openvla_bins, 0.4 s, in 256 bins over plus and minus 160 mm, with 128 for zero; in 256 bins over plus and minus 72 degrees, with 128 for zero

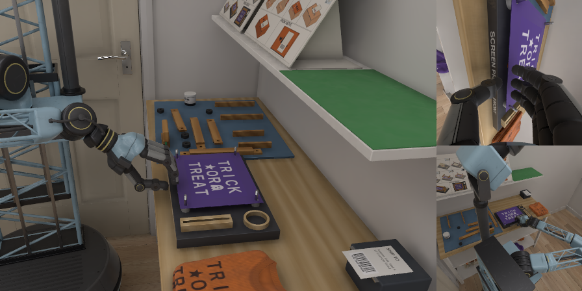R -138 86 1047, 75 52 42, 64 -73 -24, 17, tips 0 -26 175, 30 13 177, 0 14 177, -30 15 177. Base. Camera 621, 4 -89 -45

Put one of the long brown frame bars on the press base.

128 118 123 128 128 128 30 128 131 128 128 128 128 128 128 128 128 129 128 128 128 128
